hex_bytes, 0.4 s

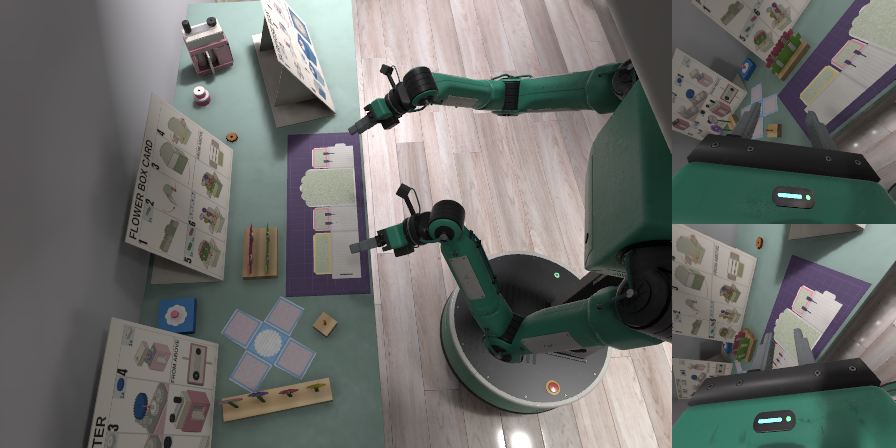R 34 1027 806, -72 69 -7, 55 63 55, 29. L 41 1012 460, -81 58 1, 51 70 50, 67. Base. Camera 1989, -2 89 45, 100 2 0

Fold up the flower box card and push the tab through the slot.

70762DB396C97E9B49E8BA309EC89AA176A4A717DA800800800
